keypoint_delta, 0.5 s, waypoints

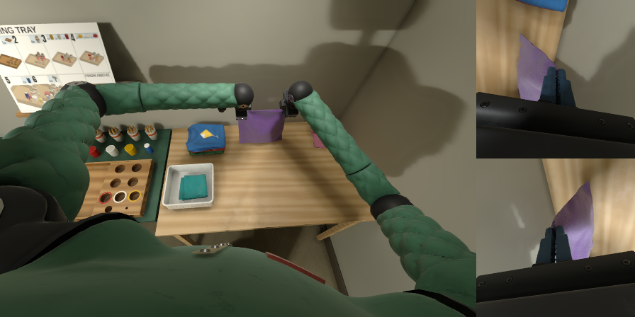R 225 622 684, -3 87 50, 6 50 -87, 4. L 8 622 670, -3 87 50, -6 -50 86, 4. Base. Camera 1678, 0 84 55, 100 0 0

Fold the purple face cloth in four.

R503509490499502495498497503 L502509490500502495500497503
